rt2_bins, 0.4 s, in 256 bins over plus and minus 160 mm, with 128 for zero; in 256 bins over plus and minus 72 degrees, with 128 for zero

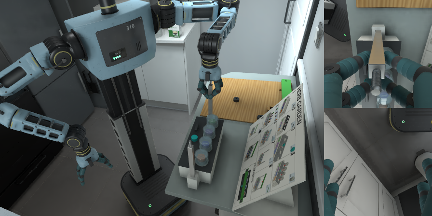R 212 -320 -6, 0 0 -100, 0 100 0, 112, tips 19 -66 131, 19 66 131, -19 66 131, -19 -66 131. L 373 206 213, -1 -1 -100, 84 55 -1, 9, tips 19 12 131, 19 -14 131, -19 -4 128, -19 6 128. Base. Camera 906 -324 761, -68 38 -62, 57 81 -14

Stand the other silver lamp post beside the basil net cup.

0 128 128 128 128 128 128 0 128 128 128 128 128 128 128 128 128 128 128 128 128 128 113 128 128 128 255 128 128 128 128 128 128 128 128 128 128 128 128 128 128 128
